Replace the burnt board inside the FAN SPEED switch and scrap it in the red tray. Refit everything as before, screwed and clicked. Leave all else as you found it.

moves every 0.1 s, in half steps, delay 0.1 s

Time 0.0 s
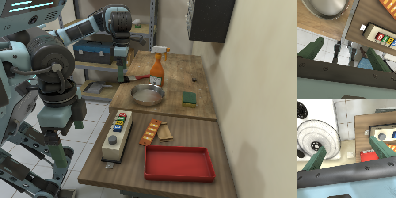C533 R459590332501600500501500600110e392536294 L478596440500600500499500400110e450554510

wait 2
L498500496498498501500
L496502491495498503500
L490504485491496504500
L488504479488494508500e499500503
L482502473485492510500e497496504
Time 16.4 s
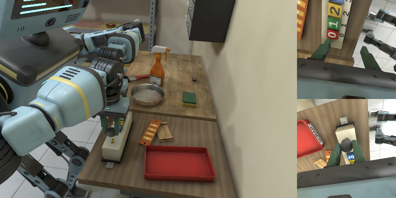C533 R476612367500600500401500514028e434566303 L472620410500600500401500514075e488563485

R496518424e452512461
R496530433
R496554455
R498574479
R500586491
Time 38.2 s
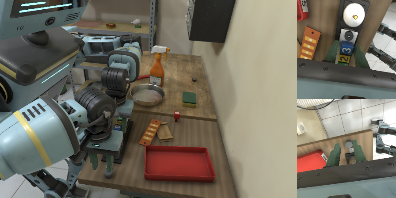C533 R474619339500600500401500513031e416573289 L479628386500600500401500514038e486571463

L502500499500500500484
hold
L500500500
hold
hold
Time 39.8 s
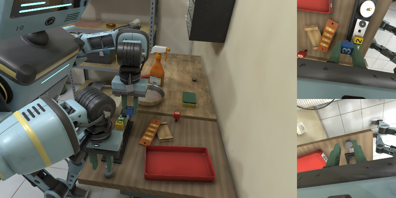C533 R474619339500600500401500513031e416573289 L496609392500600500401500514026e486563468

L599500534
L599500534
L599500534
L598502532e496502487
L592506529499500498500e494504478
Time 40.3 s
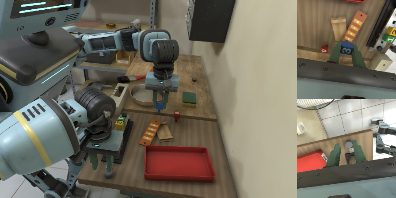C533 R474619339500600500401500513031e416573289 L520609401500600500401500513026e487565469

L579512526e495508471
L556538519
L533560508
L514582502
L502588499
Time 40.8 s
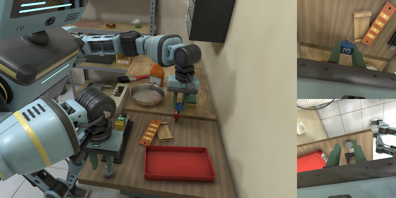C533 R474619339500600500401500513031e416573289 L538616408500600500401500514026e486570464

L500572500
L500548500
L499524498
hold
hold
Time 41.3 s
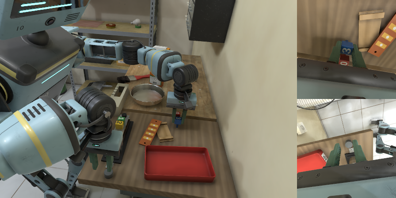C533 R474619339500600500401500513031e416573289 L539633408500600500401500514026e487579465

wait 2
L500502500
L500506500
L500508500
L500510500
L500510500
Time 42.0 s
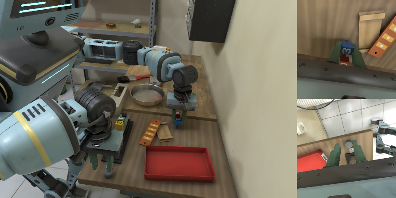C533 R474619339500600500401500513031e416573289 L539634408500600500401500514026e487580465

L500510500
L500508500
L500500500
hold
hold
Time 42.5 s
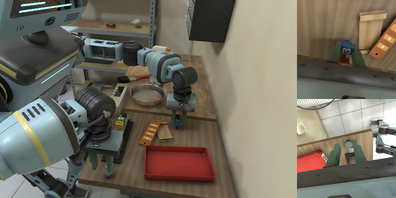C533 R474619339500600500401500513031e416573289 L539635408500600500401500514026e487580465

hold
hold
hold
L500500500500500500512
hold
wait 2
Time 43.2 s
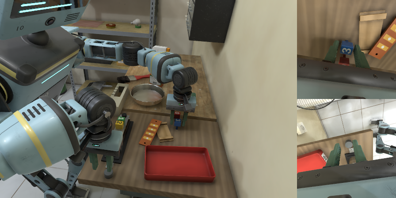C533 R474619339500600500401500513031e416573289 L539635408500600500401500514038e487580465

hold
R502500513 L501486502
R503500530 L501470502
R507498556 L497450504
R510496580 L491436509
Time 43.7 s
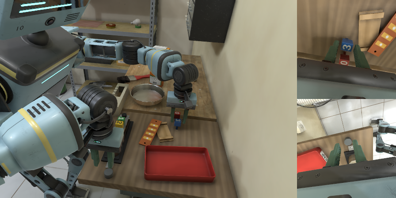C533 R475619346500600500401500513031e420573292 L539629408500600500401500514038e487577466

R511496592e560486542 L480444527
R511496597e565482551 L465466548
R513496600 L452486566
R511498601 L442496577e505492615
R512496599 L437498582
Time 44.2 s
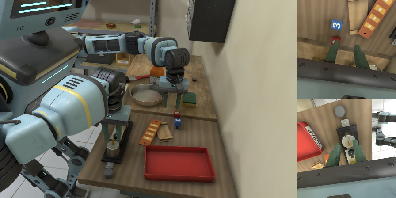C533 R478618372499600500401499513031e438569306 L528620422501600500401501514038e490572488

R512496599 L436500582
R512498599e555490578 L436502582
R512498599e547484579 L437500582
R510498595e543490579 L437500582e474504593
R511496590e538496577 L436502584e469502591
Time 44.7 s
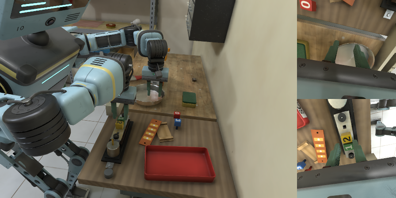C533 R480618399499600500401499513031e452567328 L510621444501600500401501514038e484573516

R510494571501500497500 L437496582e460496588
R506502548 L437504582
R503500525 L437502582
L437500582
L440500578
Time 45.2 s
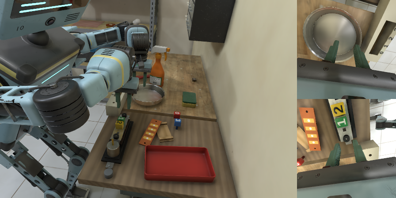C533 R482617411500600500401500513031e456566338 L493620466501600500401501513038e470574540

L443500574
R500500500 L454500560
L469500542
L484500521
hold
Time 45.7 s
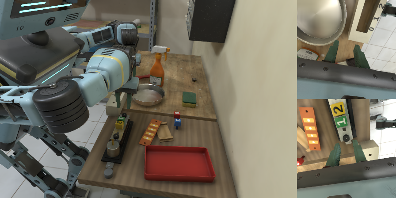C533 R482617411500600500401500513031e456566338 L482620480500600500401500513038e457577552

hold
hold
hold
R500518500
R500538500
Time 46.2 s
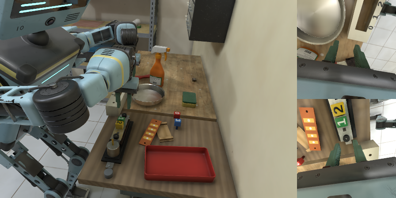C533 R482619411500600500401500513031e457567338 L481620480500600500401500514038e457576552

R499546498
R499542498
R500526500
R500512500
hold
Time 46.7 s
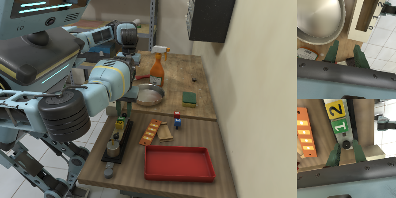C533 R482627411500600500401500513031e457572338 L482620480500600500401500514038e457576552

R500500500
R500498500500500500479
hold
hold
hold
hold
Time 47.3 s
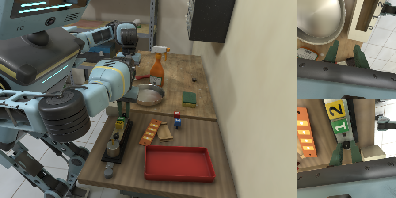C533 R482627411500600500401500513020e457572338 L482620480500600500401500514038e457576552

hold
R498500501500454500500e501502502
R498500501500408500500
R498500501501392502500e502504504
R498500501501392502505
R498500501500394500500
